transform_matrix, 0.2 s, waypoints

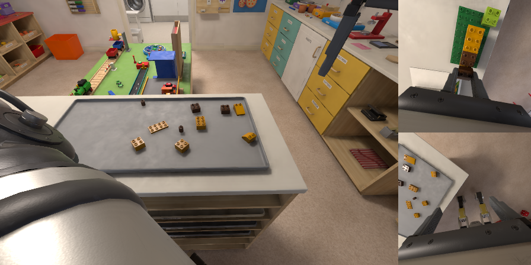R 403 8 317, 0 0 -100, 0 -100 0, 110. L -121 739 101, 0 -1 -100, -77 -64 1, 30. Base. Head 40 46. Camera 102 52 429, 53 45 -72, 64 -76 0
right matrix: 1.000 0.000 0.000 0.403 0.000 -1.000 0.000 0.008 0.000 0.000 -1.000 0.317; gripper: 0.110
left matrix: 0.637 -0.771 -0.002 -0.121 -0.771 -0.637 -0.012 0.739 0.008 0.009 -1.000 0.101; gripper: 0.030
base: 0.000 0.000 0.000
head: 0.701 0.800

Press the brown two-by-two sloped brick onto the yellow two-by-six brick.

left matrix: 0.637 -0.771 -0.002 -0.121 -0.771 -0.637 -0.011 0.738 0.007 0.009 -1.000 0.094; gripper: 0.000
head: 0.698 0.800
